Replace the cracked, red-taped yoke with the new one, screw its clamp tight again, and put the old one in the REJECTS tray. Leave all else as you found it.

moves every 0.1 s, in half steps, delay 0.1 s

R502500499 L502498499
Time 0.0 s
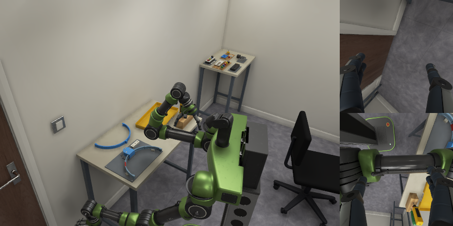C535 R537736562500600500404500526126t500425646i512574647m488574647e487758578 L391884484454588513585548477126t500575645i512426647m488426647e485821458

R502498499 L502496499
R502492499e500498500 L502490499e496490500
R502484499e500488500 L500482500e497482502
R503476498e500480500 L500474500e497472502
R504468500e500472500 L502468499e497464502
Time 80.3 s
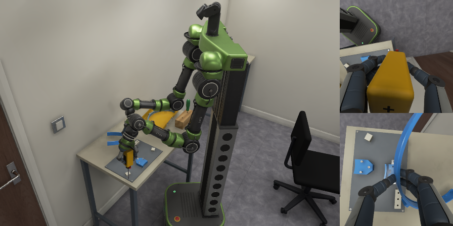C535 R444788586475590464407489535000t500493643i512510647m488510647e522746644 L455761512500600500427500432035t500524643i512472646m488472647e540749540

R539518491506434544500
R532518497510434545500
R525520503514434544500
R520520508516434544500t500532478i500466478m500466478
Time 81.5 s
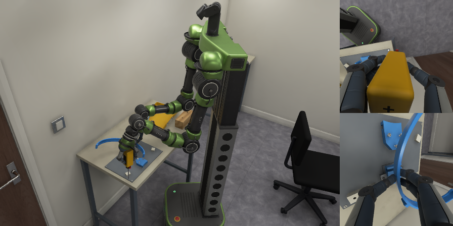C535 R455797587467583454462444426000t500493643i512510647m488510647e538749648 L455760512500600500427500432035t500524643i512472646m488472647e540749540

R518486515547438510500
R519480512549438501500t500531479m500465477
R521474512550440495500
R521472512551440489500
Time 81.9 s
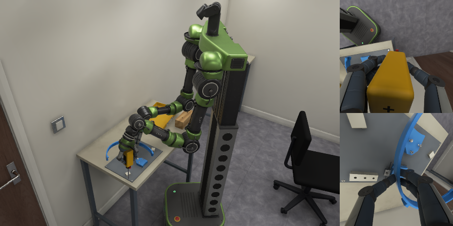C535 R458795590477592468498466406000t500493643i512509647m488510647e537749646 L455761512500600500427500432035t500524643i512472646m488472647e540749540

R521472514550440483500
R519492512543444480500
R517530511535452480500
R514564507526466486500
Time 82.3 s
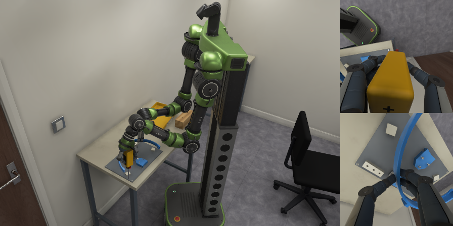C535 R462792593493599490530493405000t500493643i512509647m488510647e533748640 L455761512500600500427500432035t500524643i512472646m488472647e540749540

R510580506t500531480i500465477
R505568503
R503546503500498500500
hold
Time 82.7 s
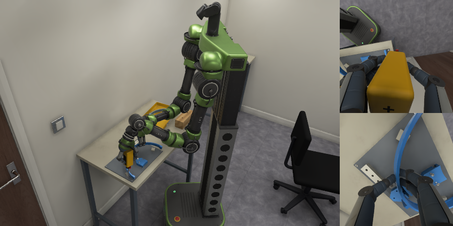C535 R464803594500600501544501410000t500492644i512509647m488509646e532748639 L455761512500600500427500432035t500524643i512472646m488472647e540749540

R502508502
hold
hold
R502498502
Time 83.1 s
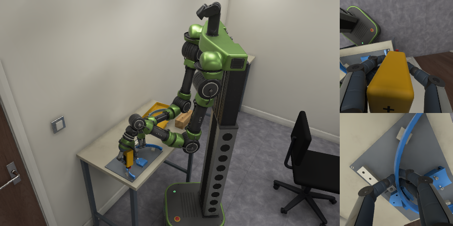C535 R464806594500600501544501410000t500492644i512509647m488509646e532748639 L455761512500600500427500432035t500524643i512472646m488472647e540749540

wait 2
R500502502
R500506502498500500500
R500508502
R503510503
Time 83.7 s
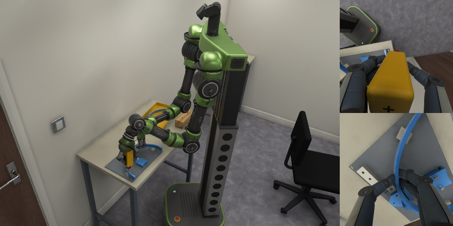C535 R463807594500600501544500410000t500492644i512509647m488509646e532748639 L455761512500600500427500432035t500524643i512472646m488472647e540749540

R503510503
R502512502
R500512502
R500514502
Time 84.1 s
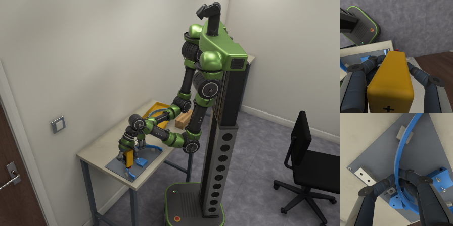C535 R464809594500600500544500410000t500492644i512509647m488509646e532748639 L455761512500600500427500432035t500524643i512472646m488472647e540749540

R500512502
R503512503
hold
hold
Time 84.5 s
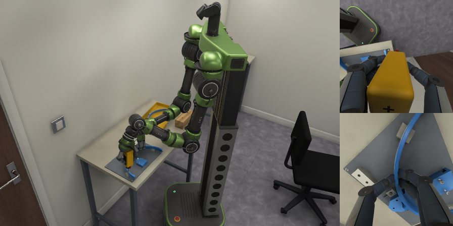C535 R463811594500600500544500410000t500492645i512508646m488508646e532748639 L455761512500600500427500432035t500524643i512472646m488472647e540749540

hold
Rt500526485i500474484m500474485
Rt500509496i500490496m500491496
Rt500499500i500501500m500501500
R503500503t500498500i500502500m500502500
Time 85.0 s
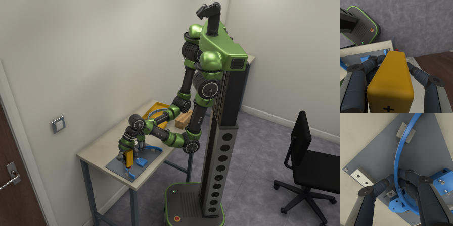C535 R463812594500600500544500410002t500490645i512509646m488509646e532748639 L455761512500600500427500432035t500524643i512472646m488472647e540749540

Rt500497500i500503500m500503500
Rt500497500i500504500m500503500
Rt500494500i500507500m500506500
Ri500505500m500505500
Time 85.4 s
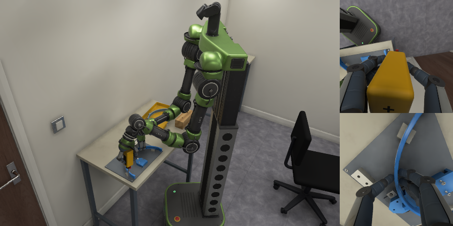C535 R463812594500600500544500410009t500487645i512513647m488513646e532748639 L455761512500600500427500432035t500524643i512472646m488472647e540749540

hold
hold
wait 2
R502472502t500491500i500509500m500509500
R502448500500498500500t500483500i500517500m500517500
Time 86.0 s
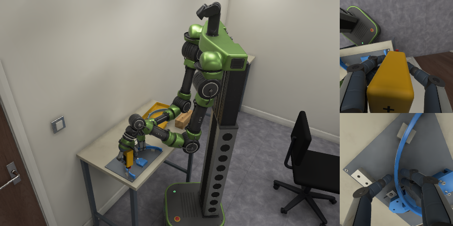C535 R463812594500600500544500410018t500482645i512517647m488517646e532748639 L455761512500600500427500432035t500524643i512472646m488472647e540749540

R504430489500492500500t500476500i500524500m500524500
R507432474500484500500t500473500i500527500m500527500
R508450453500474500500t500480500i500521500m500521500
R508470435500464500500
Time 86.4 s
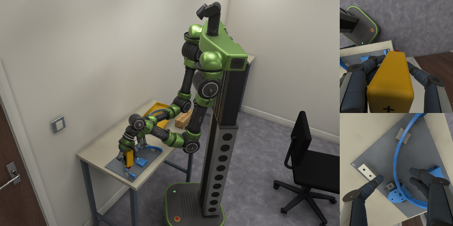C535 R464802592500600500548500412064t500459646i512540647m488539647e532748639 L455760512500600500427500432035t500524643i512472646m488472647e540749540

R510486424500458500500
R509492420500454500500
R511492420500454500500
R512494422498456500500
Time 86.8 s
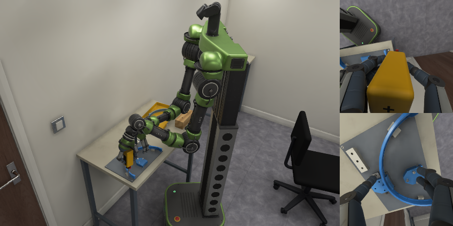C535 R465798578500600501569500428087t500447645i512552647m488552647e530746632 L455761512500600500427500432035t500524643i512472646m488472647e540749540

R510502432498462500500
R507514449498470500500
R505514468498480500500
R505510485
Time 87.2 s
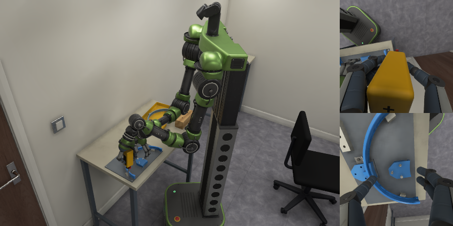C535 R466798567500600500583500444087t500447645i512552647m488552647e529745628 L455761512500600500427500432035t500524643i512472646m488472647e540749540

hold
hold
R500500502500500500500
hold
hold
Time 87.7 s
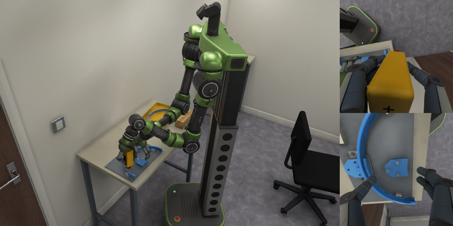C535 R466800565500600500585500447087t500447645i512552647m488552647e529745628 L455761512500600500427500432035t500524643i512472646m488472647e540749540

R502498502
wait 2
R503516503t500503500i500499500m500498500
R501536504t500514500i500491500m500490500
R500552502t500504500i500498500m500497500
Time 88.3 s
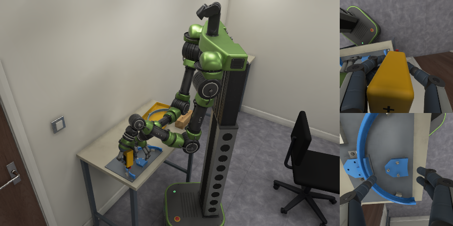C535 R466801565500600500585500447087t500448645i512552647m488552647e529745628 L455761512500600500427500432035t500524643i512472646m488472647e540749540

R500558502t500514499i500488500m500488500
R500556502t500494500i500502500m500503500
R502550502
R502532502
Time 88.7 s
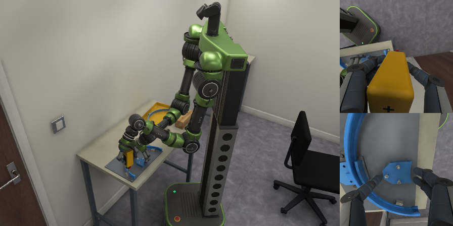C535 R466810565500600500585500447067t500459645i512544647m488543647e529744627 L455761512500600500427500432035t500524643i512472646m488472647e540749540

R502518502
hold
hold
hold
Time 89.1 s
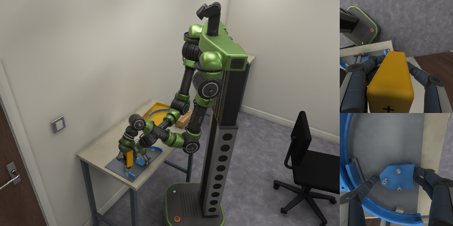C535 R466815565500600500585500447082t500450646i512549647m488549647e528744626 L455761512500600500427500432035t500524643i512472646m488472647e540749540

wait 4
Rt500505500i500496500m500495500
R503498503
hold
Rt500505500i500496500m500495500
Rt500505500i500496500m500495500
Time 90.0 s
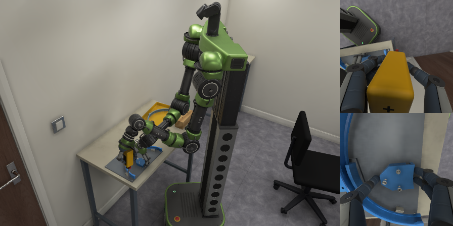C535 R466815565500600500585500447074t500454646i512546647m488545647e528744627 L455761512500600500427500432035t500524643i512472646m488472647e540749540

Rt500505500i500496500m500495500
Rt500505500i500495500m500495500
R500496502t500500499i500495500m500500499
R500484502t500501500i500500499m500499500
